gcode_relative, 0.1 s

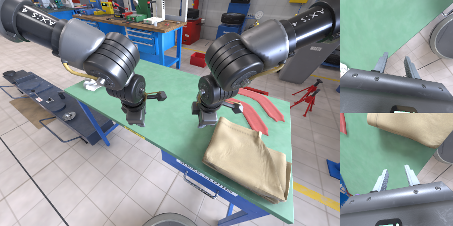R 473 -118 972, 34 0 -94, -94 0 -34, 45. L 477 107 972, 34 0 -94, -94 0 -34, 45. Base. Head 0 45. Camera 131 0 1348, 71 0 -71, 0 -100 0

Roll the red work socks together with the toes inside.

M100 (base) 26.0 0.0 0.0
